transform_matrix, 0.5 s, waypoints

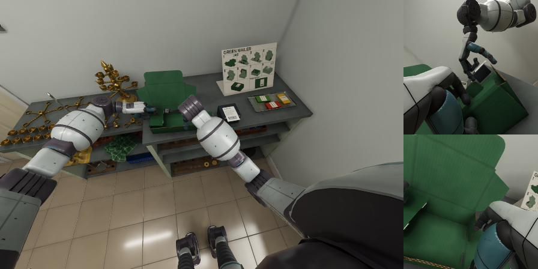R 671 -62 88, 9 11 -99, 95 -31 5, 69, tips 22 -3 153, 21 119 154, 9 54 93. L 759 137 70, 16 -54 -83, 15 84 -52, 16, tips 24 -31 134, 26 -81 134, 8 -54 93. Base. Camera 145 -17 693, 54 -13 -83, -24 -97 0
right matrix: 0.303 0.949 0.086 0.671 0.943 -0.312 0.113 -0.062 0.134 0.047 -0.990 0.088; gripper: 0.069; thumb: 0.022 -0.003 0.153; index: 0.021 0.119 0.154; middle: 0.009 0.054 0.093
left matrix: -0.976 0.149 0.159 0.759 0.040 0.840 -0.541 0.137 -0.214 -0.522 -0.826 0.070; gripper: 0.016; thumb: 0.024 -0.031 0.134; index: 0.026 -0.081 0.134; middle: 0.008 -0.054 0.093
base: 0.000 0.000 0.000

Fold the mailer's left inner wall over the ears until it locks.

right matrix: 0.286 0.958 0.010 0.687 0.949 -0.285 0.133 -0.068 0.130 -0.029 -0.991 0.097; thumb: 0.022 -0.003 0.154
left matrix: -0.976 0.150 0.158 0.759 0.042 0.840 -0.540 0.136 -0.214 -0.521 -0.826 0.067; gripper: 0.017; thumb: 0.024 -0.031 0.133; index: 0.025 -0.084 0.135
